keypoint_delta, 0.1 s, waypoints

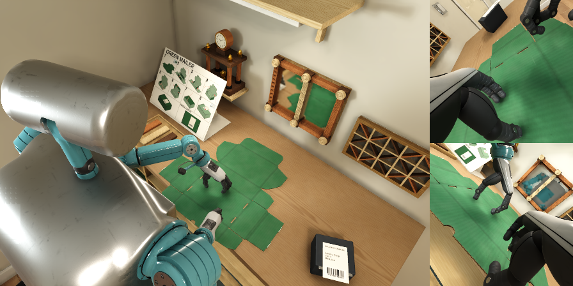R -1 974 503, 15 95 27, 45 -31 84, 29, tips 16 16 107, 16 77 108, 6 44 74. L 5 983 681, 0 100 0, -94 0 33, 56, tips 16 -9 125, 21 -80 125, 4 -80 125. Base. Camera 1000, 0 73 69, 100 0 0

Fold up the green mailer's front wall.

R487502494502499506498501499t500501499i500500499m500500500 L497512500512500495484501505t499493500i500502500m500501500 B500500500
